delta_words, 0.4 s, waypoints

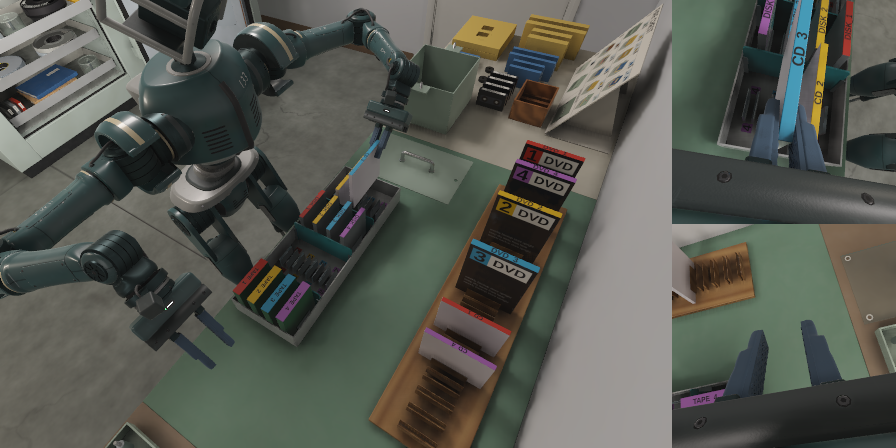R -229 599 218, 58 71 -41, -57 0 -82, 31. L 51 713 773, -39 70 -60, -84 0 54, 10. Base. Camera 892, -6 79 61, 100 7 0

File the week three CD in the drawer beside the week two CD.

R right 0 L left 2 down 19 near 3 close 10 B500500500
